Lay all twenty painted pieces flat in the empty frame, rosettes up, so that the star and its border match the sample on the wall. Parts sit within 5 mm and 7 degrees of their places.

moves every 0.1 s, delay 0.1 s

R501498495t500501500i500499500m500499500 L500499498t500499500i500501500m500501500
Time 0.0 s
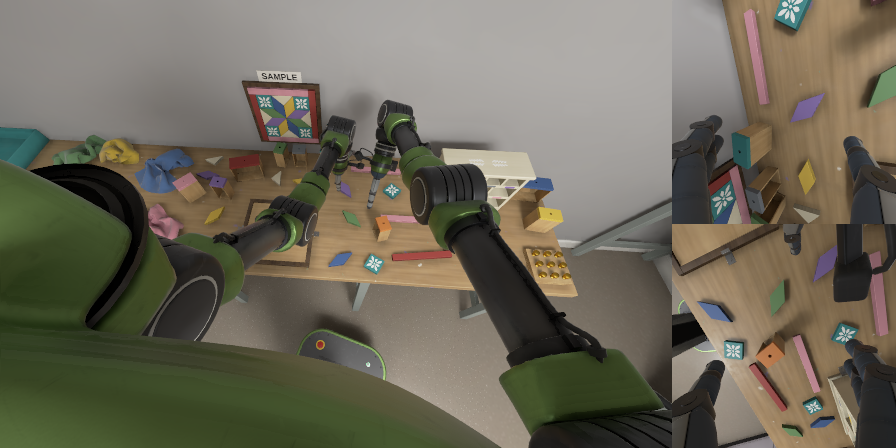C561 R536676379500600500535500594126t500425646i512574647m488574647e550595312 L511696414517588545469548418126t500575645i512426647m488426647e476634322 E520561

R500507499504501500500t500509500i500491500m500491500e502518493 L501499497499497499500t500491500i500509500m500509500
R500522504511502501500t500512500i500488500m500488500 L501499495497493497500t500488500i500512500m500512500
R499527507516503501500t500511500i500489500m500489500 L502501491494485494500t500489500i500511500m500511500
R499519508517504502500t500510499i500490499m500490499 L503505487491478491500t500489500i500511500m500511500
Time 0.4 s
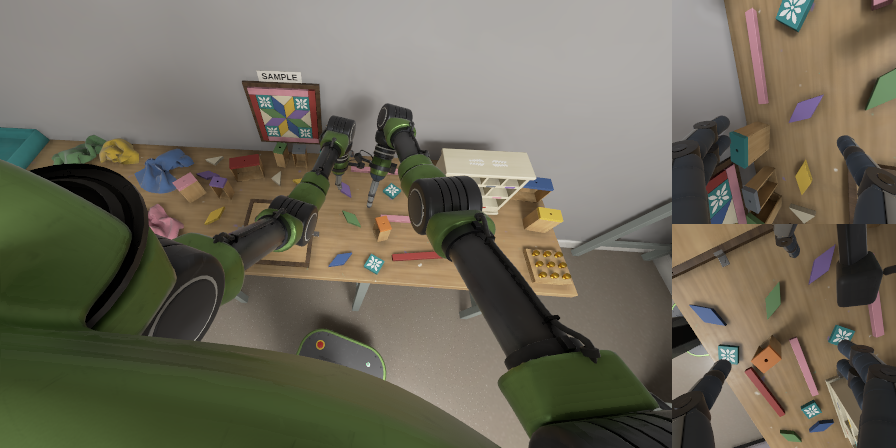C561 R536679380500600503535497593117t500432646i512566647m488566647e550600310 L511696413517588544472547416117t500568646i512434647m488434647e476634322 E520561

R499507507518506502500t500511500i500489500m500489500 L505509482488469489500t500489500i500511500m500511500
R499500506520507503500t500511500i500489500m500489500 L505514479486461487500t500489500i500511500m500511500
R501500495519513504500t500512500i500488500m500488500 L505516477484455486500t500489500i500511500m500511500
R502501480514520507500t500511500i500489500m500489500 L505519476483452486500t500489500i500511500m500511500
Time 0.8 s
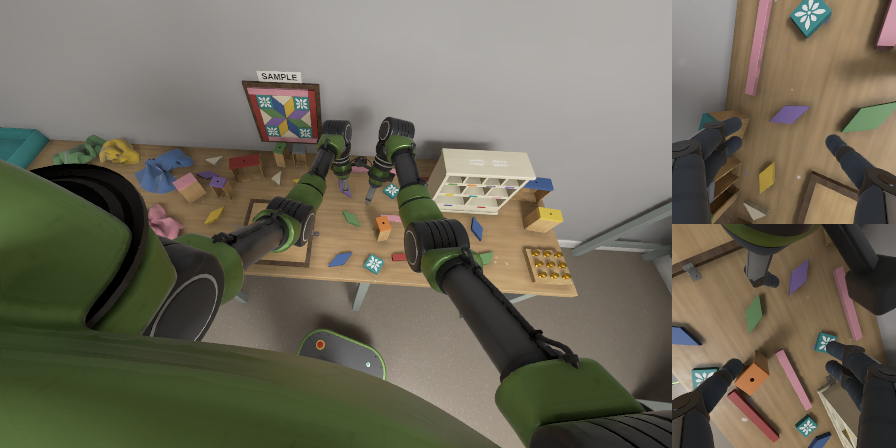C561 R535684383499597523541479589091t500445646i512553647m488553647e551620299 L512699409514591538505538408091t500555646i512447647m488447647e475634321 E520561

R504507464503529509500t500507500i500495500m500495500 L506519475484451487500t500489500i500511500m500511500
R504514454490535511500t500502500i500498500m500498500 L507520475484450488500t500489500i500512500m500512500
R504521450481539510500t500505500i500496500m500496500 L507521475485450490500t500498500i500501500m500501500
R504526448475541508500t500514498i500489499m500489499 L506522475485449491500t500492499i500506499m500506499
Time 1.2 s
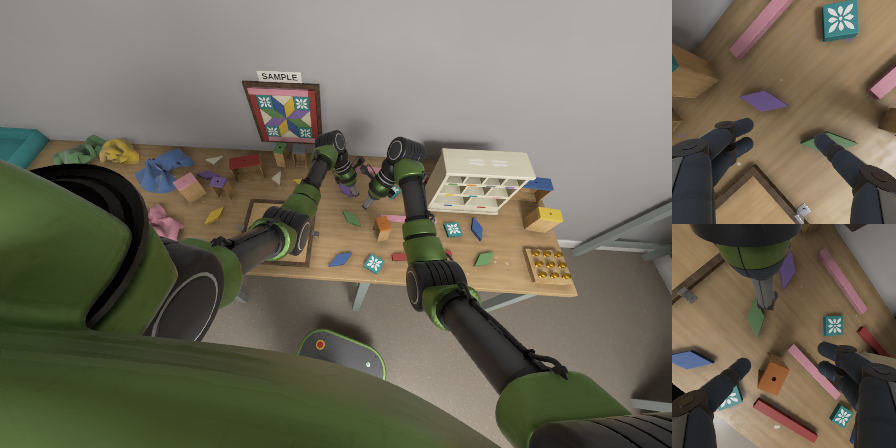C561 R536686375499595531566477572073t500455646i512544647m488544647e554637284 L514706401509596527558517421066t500542646i512459647m488459647e472638318 E520561

R504530447478543506500t500504500i500497500m500497500 L506523476486449493500t500496500i500504500m500504500
R503533447485546505500t500497500i500501500m500501500 L505524475487449495500t500495500
R503535447492549504500 L506523475488450496500t500494499i500505500m500505500
R503538446495551503500 L506523475489451498500t500485497i500511498m500511498
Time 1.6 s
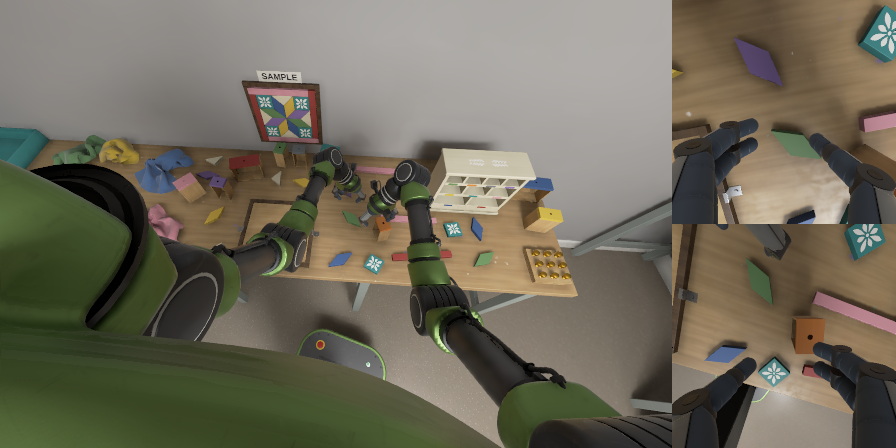C561 R537697356500600506596498528064t500459646i512540647m488540647e556644273 L516715392504599513596500472054t500536646i512464647m488464647e470644309 E520561

R503540448496550503500 L506522478490456499500t500499500i500501500m500501500
R503544451497548502500 L505521481492461500500t500504501
R503545458498542501500 L503519485494470500500
R502545466498535500500 L502516490496478501500
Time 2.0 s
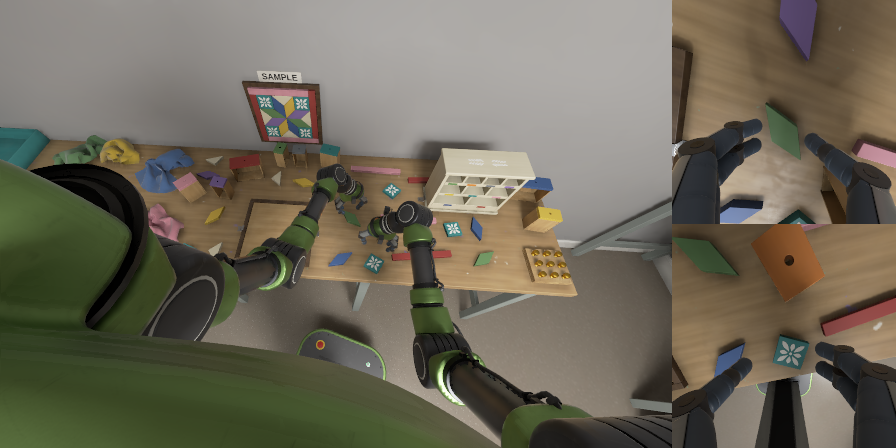C561 R538711340500600502596501472069t500456646i512542647m488542647e557655251 L517722386501600503598498521048t500533645i512467647m488467647e469649302 E520561

R501540476499524500500 L501512493497486501500
R501532484499515500500 L501507496
R501522492500507500500
R500512496 L500501499
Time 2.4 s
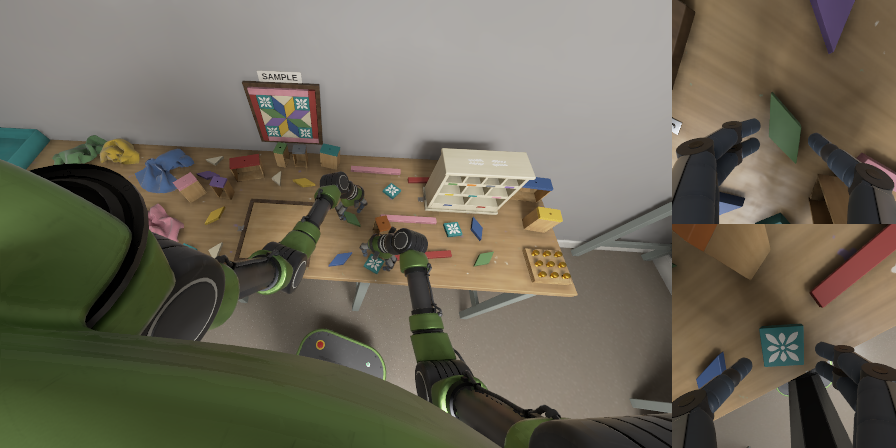C561 R539724332500600500585500447069t500456646i512542647m488542647e557658237 L518726384500600500593500537052t500535646i512466647m488466647e469650300 E520561

R500506498
hold
hold
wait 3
R500499499 L500498499
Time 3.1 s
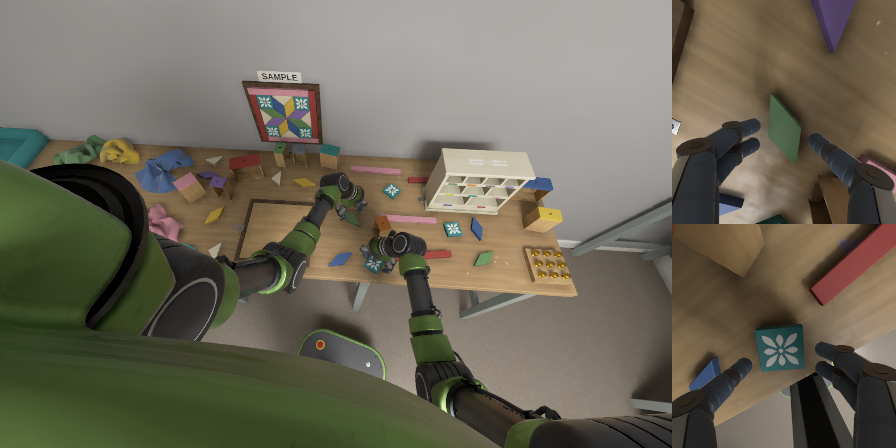C561 R539726332500600500584500446069t500456646i512542647m488542647e557658237 L518727384500600500593500537052t500535646i512466647m488466647e469650300 E520561

R500498498 L500498498
hold
hold
hold
R500501500 L500500499
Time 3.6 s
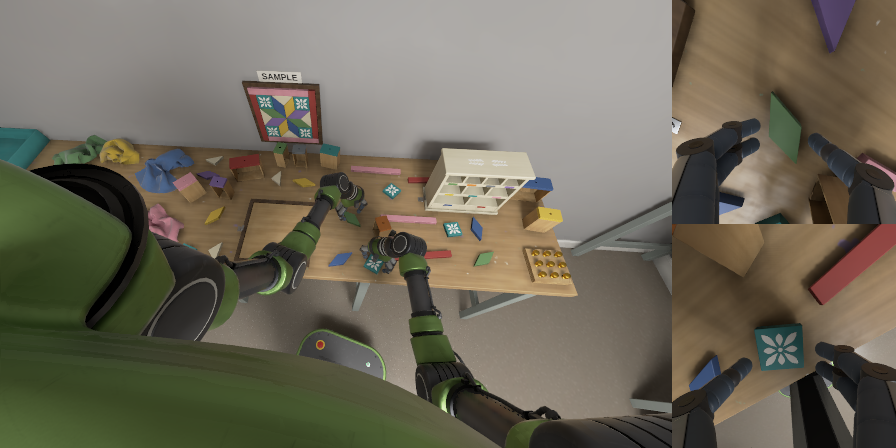C561 R539726331500600500584500446069t500456646i512542647m488542647e557658236 L518726384500600500593500537052t500535646i512466647m488466647e469650299 E520561

R499505501 L500504499500499499500
R498511503 L500509500
R498514502 L500513500
R499516501501501500500 L500515500
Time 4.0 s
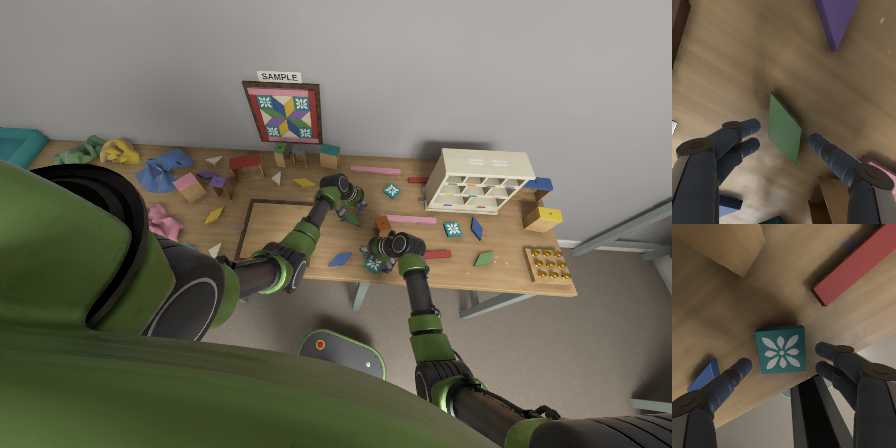C561 R538728332500600500584500446069t500456646i512542647m488542647e557658237 L518728384500600500593500538052t500535646i512466647m488466647e469650300 E520561

R500513500 L501513499
R500510500 L501510498
R500505499500500500500
hold
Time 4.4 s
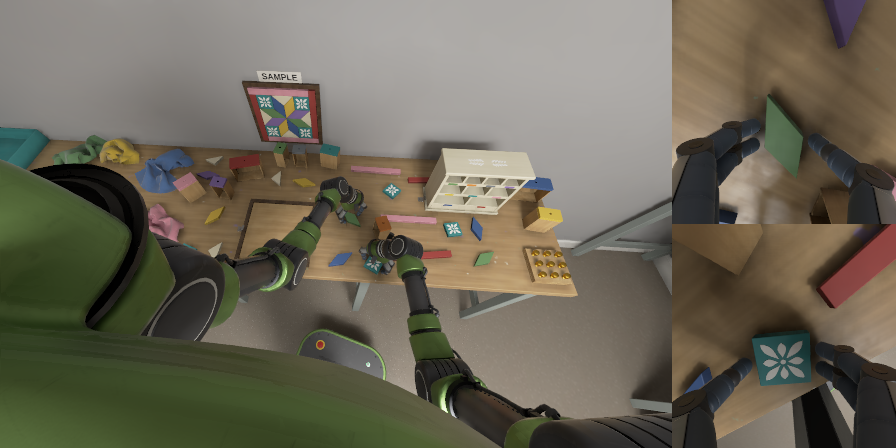C561 R538732332500600501584500446069t500456646i512542647m488542647e557657238 L518733384501600500593500538052t500535646i512466647m488466647e470649301 E520561

R500500499
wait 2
Rt500505500i500495500m500495500 Lt500495500i500505500m500505500
hold
Rt500505500i500495500m500495500 Lt500495500i500505500m500505500
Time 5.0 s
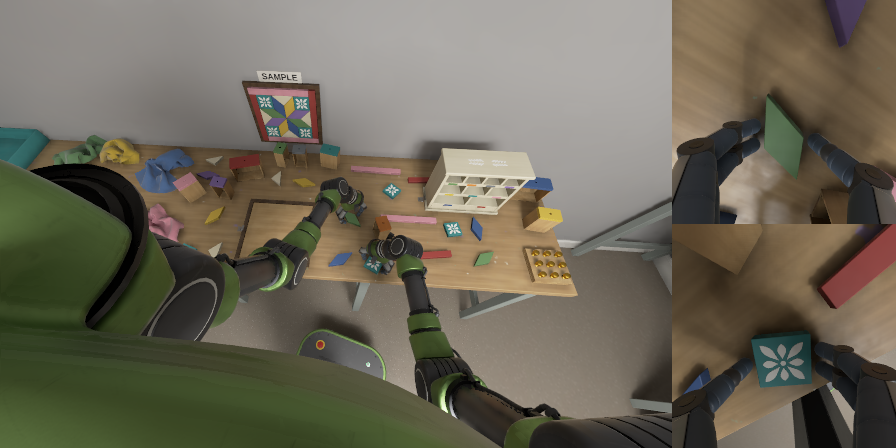C561 R538733333500600500584500446065t500458646i512540647m488540647e557657238 L518733384501600500593500538048t500533646i512468647m488468647e470649301 E520561

Rt500505500i500495500m500495500 Lt500494500i500505500m500505500
Rt500505500i500495500m500495500 Lt500494500i500505500m500505500
Rt500505500i500495500m500495500 Lt500494500i500505500m500505500
Rt500502500i500499500m500499500 Lt500498499i500502499m500502499
Rt500506499i500496499m500496499 Lt500494498i500504499m500504499
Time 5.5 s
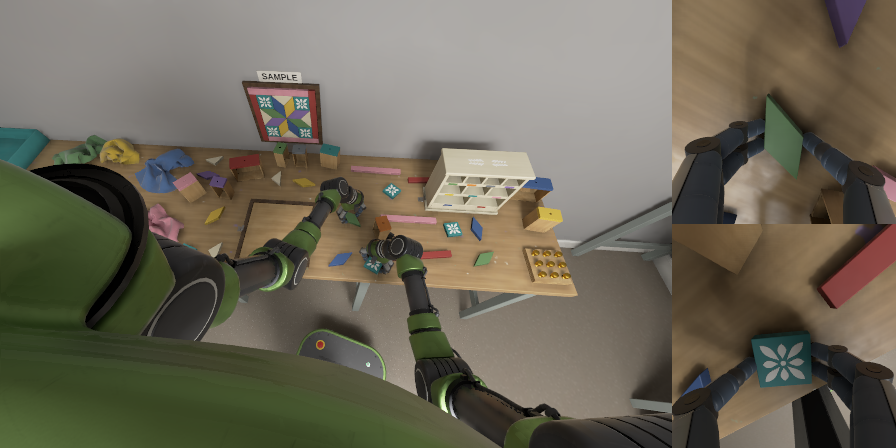C561 R538733333500600500584500446056t500462646i512536647m488536647e557657238 L518733384501600500593499538038t500528646i512473647m488473647e470649301 E520561

Rt500510498i500493499m500493499 Lt500490497i500507498m500507498
Rt500511498m500492499 Lt500489497i500508498m500508498
Rt500511498i500491499m500491499 Lm500509498
Li500509498
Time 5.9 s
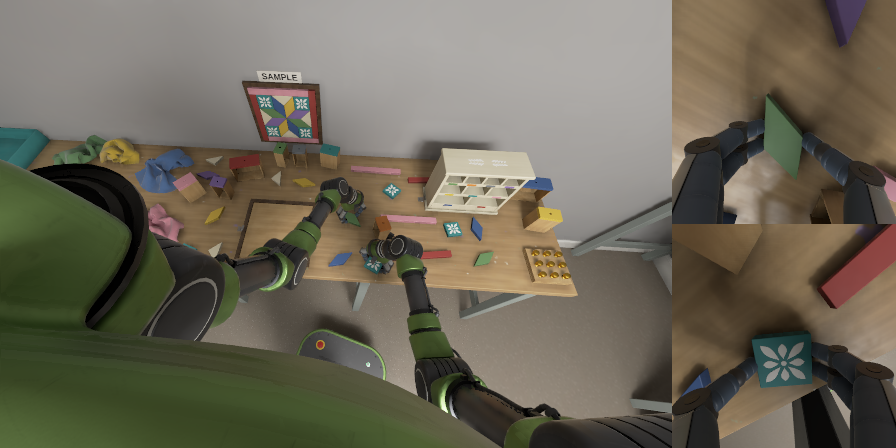C561 R538733333500600500584500446055t500464645i512535647m488536647e557657238 L518733384501600500593500538037t500527645i512473647m488473647e470649301 E520561

hold
R499498499 L499498499
R499497499 L499497499
R500495499 L499495499
R500492499 L500492499
R500488499 L500488499
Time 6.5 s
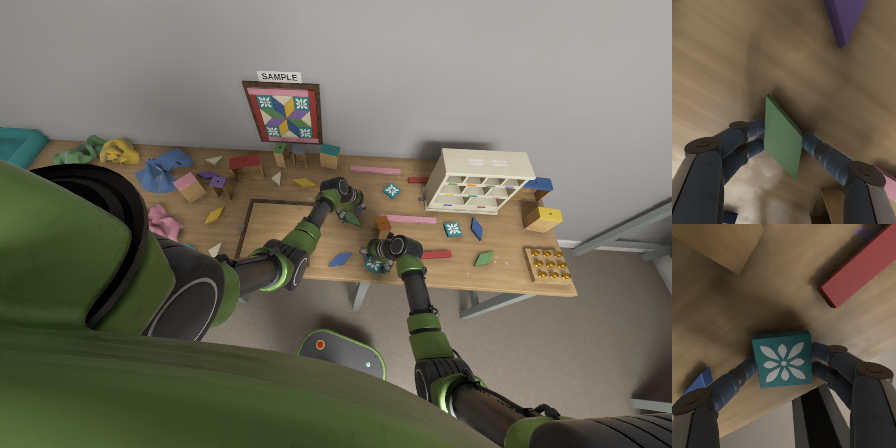C561 R538732332500600500584500446055t500464645i512535647m488535647e557657238 L518732384501600500593499538037t500527645i512473647m488473647e470649301 E520561

R500484499 L500484499
R500480499 L500480499
R501474501 L500475497
R504468504500501500500 L499468493
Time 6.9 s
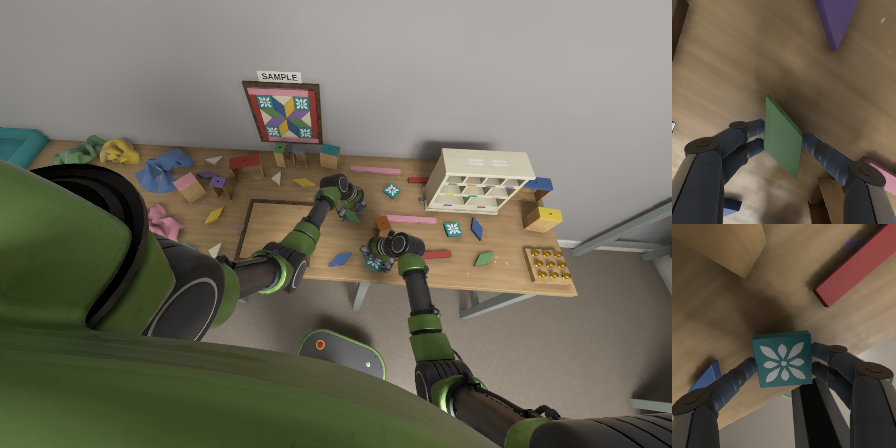C561 R538727332500600500584500446055t500464645i512535647m488535647e557658237 L518727384501600500593499538037t500527645i512473647m488473647e469650300 E520561

R510460510500502500500 L498461487500499500500
R517452517500504500500 L496452481
R524446525500505500500 L496444477500498500500
R530443533500506500500 L495437474
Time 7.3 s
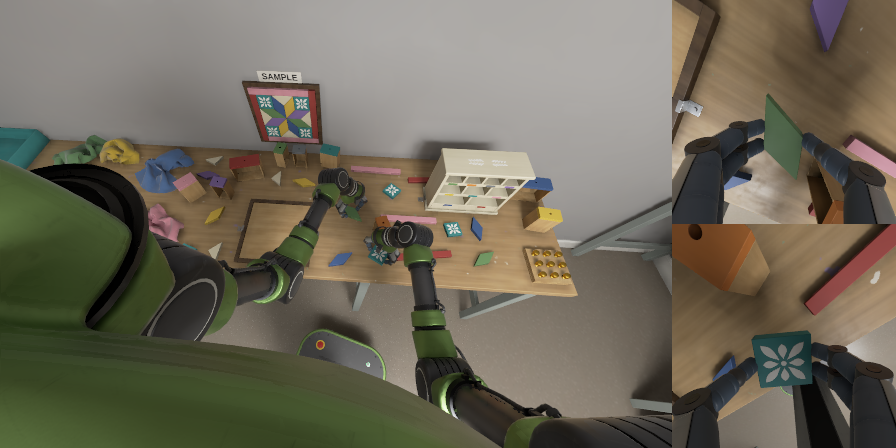C561 R541716335500600501583500444055t500464645i512535647m488535647e557657239 L517716381501600500592499538037t500527645i512473647m488473647e467652294 E520561

R535443538500507500500 L495433472
R538443541500507499500 L495431471499499500500
R540445543500507499500 L495430470
R540446544500506499500 L495430469499499500500
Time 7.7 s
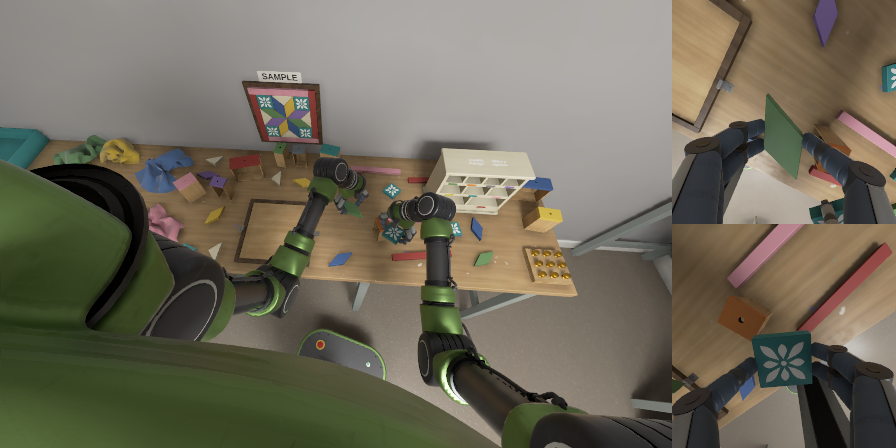C561 R553695349500600501578500437055t500464645i512535647m488535647e560655251 L515692371501600501592499540037t500527645i512473647m488473647e465655287 E520561

R541447545500506500500 L495433470
R541448545500505500500 L495440473499499501500
R540451543500505500500 L496452478499499501500
R537457539500504500500 L497464484
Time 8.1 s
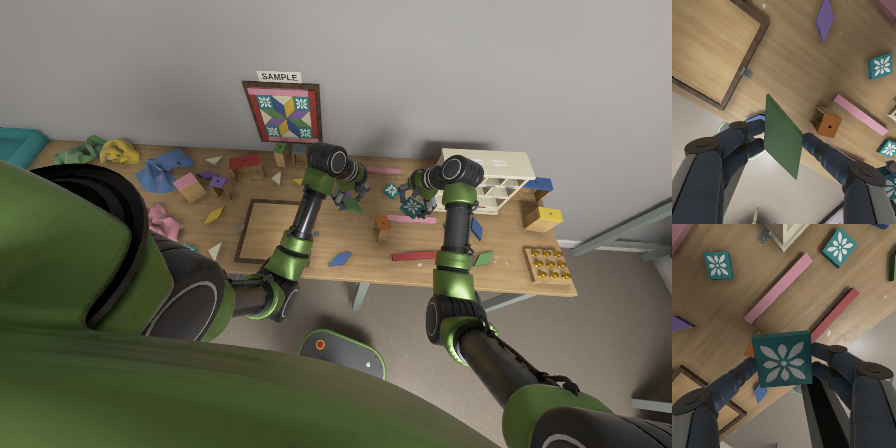C561 R567678364500600500574500432055t500464645i512535647m488535647e565648268 L514671362501600500591499541037t500527645i512473647m488473647e464655285 E520561

R530465532 L499477490
R522475522500502499500
R513484513 L500495497
R506491506501501499500
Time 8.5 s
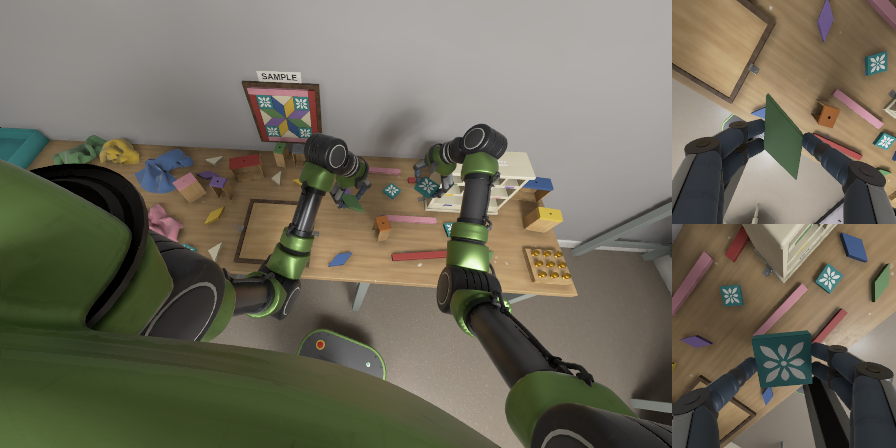C561 R576667374500600500571500430055t500464645i512535647m488535647e570638281 L513664359501600500591500541037t500527645i512473647m488473647e465655286 E520561

hold
hold
hold
hold
B501503503
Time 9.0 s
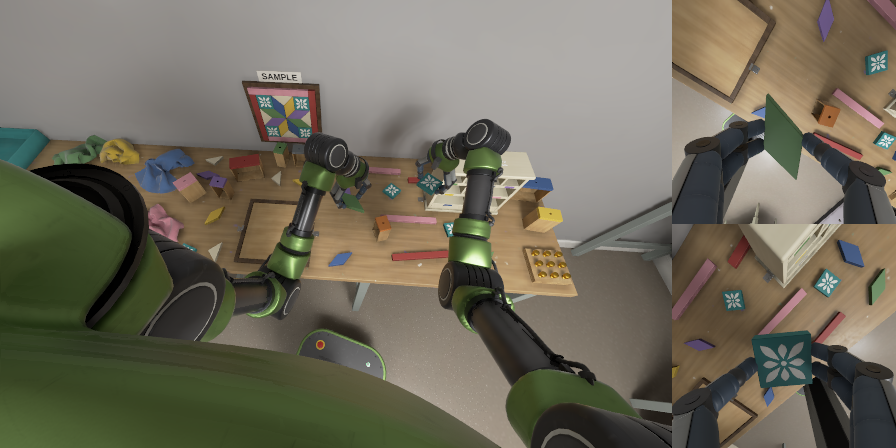C561 R577666376501600501571500430055t500464645i512535647m488535647e571637283 L513664358500600500591500541037t500527645i512473647m488473647e465655286 E520561

B502513510
B504526521
B505540532
B506550542
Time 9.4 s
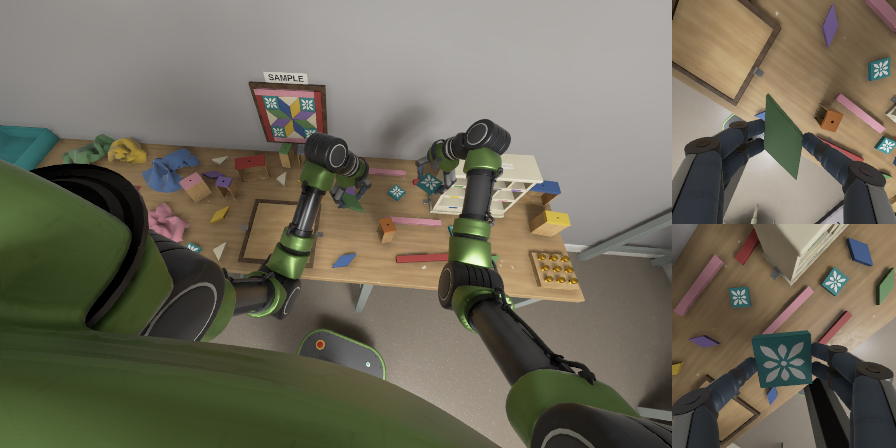C561 R576666377500600501571501430055t500464645i512535647m488535647e568637284 L512663359500600500591500541037t500527645i512473647m488473647e462655288 E520561

B507557547
L495500500500500499500 B507560550
B507559549
B506554545
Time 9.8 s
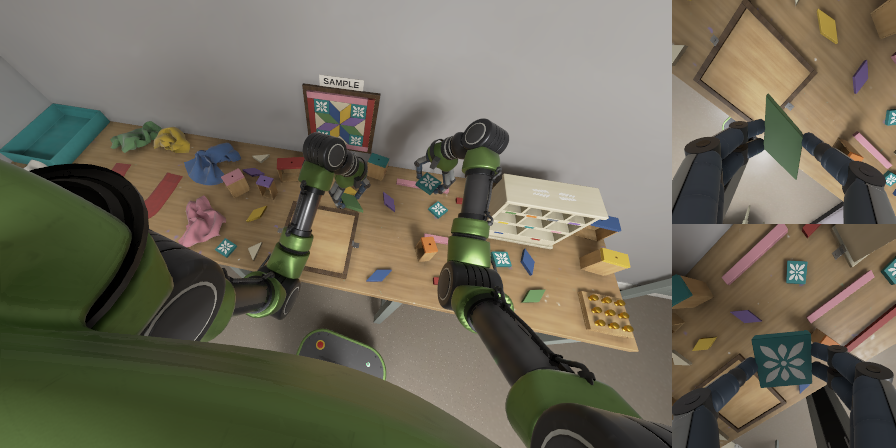C561 R577666376501600500571500430055t500464645i512535647m488535647e571637282 L513664358501600499591500541037t500527645i512473647m488473647e466655285 E520561

R503498495500500501500 B506545538
R504499496 L504498496 B505534529
B503521518
hold
